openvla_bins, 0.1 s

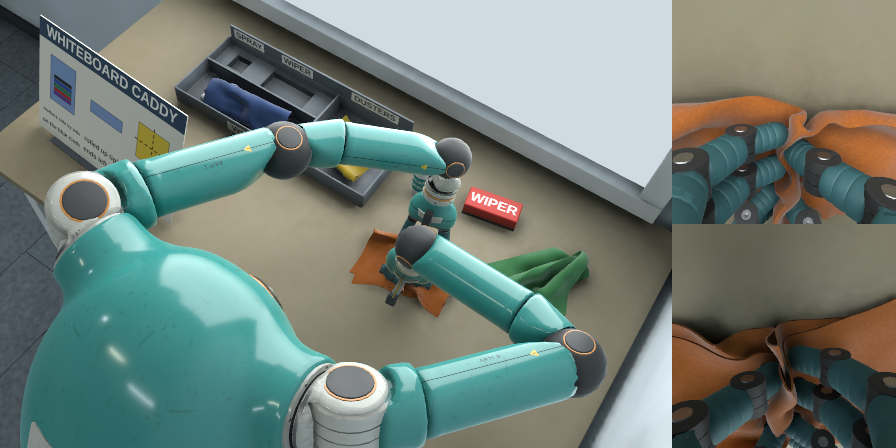R 134 104 1406, 1 28 96, -90 -42 13, 0, tips 0 -8 146, 12 10 146, -12 8 148. L 161 57 1435, -17 73 66, 89 40 -22, 0, tips 0 9 145, 12 -6 145, -12 -6 146. Base. Camera 1264, 3 -53 -85

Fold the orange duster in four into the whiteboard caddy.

128 127 126 128 129 126 0 128 128 128 128 128 128 128 128 128 128 127 126 129 127 127 0 128 128 128 128 128 128 128 128 128 128 128 128
